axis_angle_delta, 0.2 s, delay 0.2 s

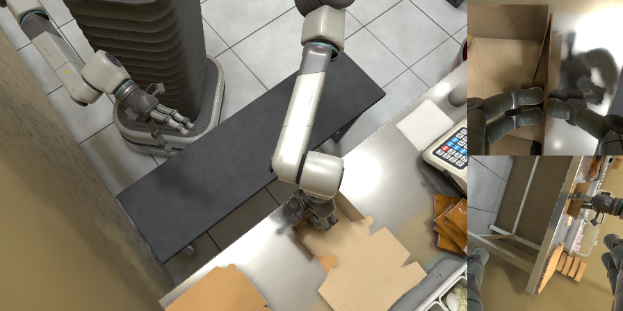R 449 212 59, 49 78 -39, -6 48 88, 126, tips 0 -75 146, 12 74 147, -12 74 147. L 581 574 2, 15 14 -98, -66 -72 -21, 0, tips 0 8 127, 12 -9 129, -12 -9 128. Camera 750 392 869, -32 -4 -95, -13 99 1

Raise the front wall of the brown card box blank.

right position: 0.0 0.0 0.0; thumb: 0.0 0.0 0.0; index: 0.0 0.0 0.0; middle: 0.0 0.0 0.0
left position: -0.1 -0.1 0.5; rotation: 0.05 -0.99 0.09 0.1; gripper: 1.7; thumb: 0.0 1.2 0.2; index: 0.0 -0.9 0.2; middle: 0.0 -0.9 0.2
